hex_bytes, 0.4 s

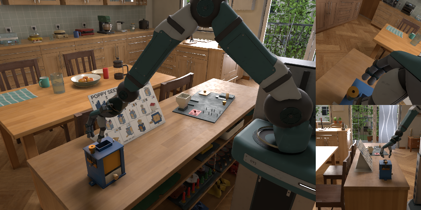R -237 461 717, -20 95 -22, -76 -1 65, 37, tips 16 21 125, 24 73 126, 7 73 125. Base. Camera 1474, 0 42 91, 100 -1 0

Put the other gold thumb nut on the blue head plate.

3847906937B07138A19C9800800800800800800800800800800800800
